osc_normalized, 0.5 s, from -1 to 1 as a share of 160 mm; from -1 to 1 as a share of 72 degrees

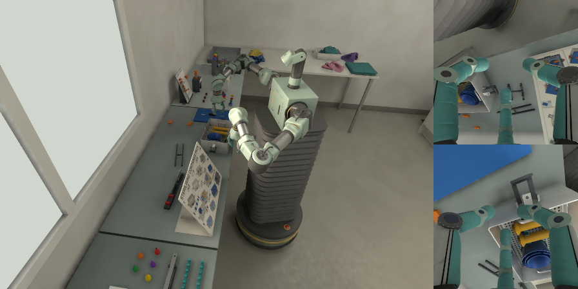R 400 -397 144, -2 1 -100, -35 94 2, 36, tips 0 -26 147, 23 13 146, -22 13 146. L 353 149 240, -10 -14 -98, 11 98 -15, 54, tips 0 35 146, 30 -17 147, -31 -18 147. Base. Camera 634 1232 1143, -11 -77 -63, -99 13 2

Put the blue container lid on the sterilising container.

[0.088, -0.729, -0.277, -0.005, -0.011, -0.361, 0.50, 0.000, 0.000, 0.000, 0.000, 0.000, 0.000, 0.000, 0.000, 0.000, 0.001, -0.002, 0.000, 0.000, 0.000, 0.000, 0.24, 0.000, 0.000, 0.000, 0.000, 0.000, 0.000, 0.000, 0.000, 0.000, 0.000, 0.000, 0.000]
